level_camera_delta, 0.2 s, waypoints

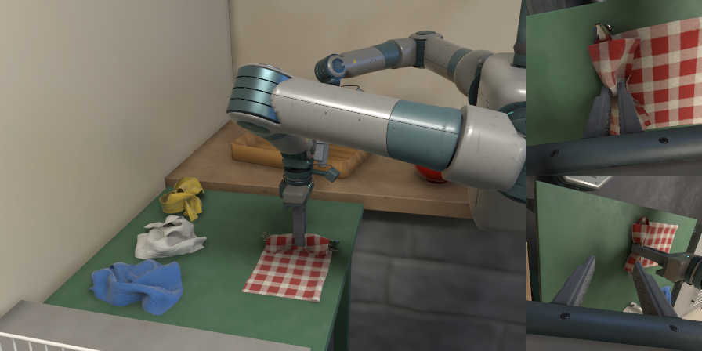R 133 535 1342, -16 82 -55, -23 -57 -79, 60. L 65 675 1161, 2 100 5, -28 6 -96, 11. Base. Camera 694, -2 39 92, 100 4 0

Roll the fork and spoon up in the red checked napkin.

R500500499500500500500 L498494495521500494497 B500500500
